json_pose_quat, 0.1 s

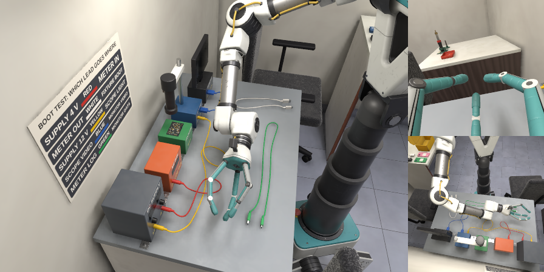R 502 187 915, 42 88 -21, 62 -45 -64, 33, tips 0 -23 200, 20 11 200, -20 11 199. Base. Camera 624 592 1635, -12 -69 -71, -99 16 0
{"arm": {"position": [0.502, 0.187, 0.915], "rotation": [0.501, -0.762, -0.160, -0.378], "gripper": 0.033, "thumb": [0.000, -0.023, 0.200], "index": [0.020, 0.011, 0.200], "middle": [-0.020, 0.011, 0.199]}, "base": [0.000, 0.000, 0.000]}

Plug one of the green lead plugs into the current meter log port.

{"arm": {"position": [0.477, 0.189, 0.912], "rotation": [0.462, -0.768, -0.266, -0.355], "middle": [-0.019, 0.011, 0.199]}}
